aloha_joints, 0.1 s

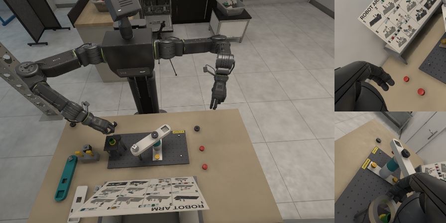R joints 103 58 -112 114 112 -44 -33, 452 -145 184, -1 -1 -100, 22 98 -1, 42, tips 13 11 104, 20 66 105, 5 65 105, -9 36 47, -18 35 43. L joints 108 102 -92 120 92 -69 3, 402 418 290, 0 1 -100, -96 27 0, 51, tips 13 -8 105, 20 -71 105, 5 -71 105, -8 -34 55, -18 -33 50. Torso joints 750. Base. Camera 878 171 899, -59 2 -81, 7 100 -3
[1.892, 1.784, -1.606, 2.097, 1.612, -1.201, 0.056, 0.63, 0.013, -0.008, 0.105, 0.020, -0.071, 0.105, 0.005, -0.071, 0.105, -0.008, -0.034, 0.055, -0.018, -0.033, 0.050, 1.793, 1.006, -1.963, 1.983, 1.949, -0.771, -0.583, 0.52, 0.013, 0.011, 0.104, 0.020, 0.066, 0.105, 0.005, 0.065, 0.105, -0.009, 0.036, 0.047, -0.018, 0.035, 0.043, 0.750, 0.000, 0.000, 0.000]

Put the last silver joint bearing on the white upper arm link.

[1.893, 1.785, -1.606, 2.096, 1.614, -1.201, 0.055, 0.63, 0.013, -0.008, 0.105, 0.020, -0.072, 0.105, 0.005, -0.071, 0.105, -0.008, -0.034, 0.055, -0.018, -0.033, 0.050, 1.856, 0.816, -1.957, 1.890, 1.877, -0.717, -0.282, 0.34, 0.014, 0.033, 0.100, 0.019, 0.056, 0.103, 0.005, 0.054, 0.102, -0.009, 0.036, 0.047, -0.018, 0.035, 0.044, 0.750, 0.000, 0.000, 0.000]
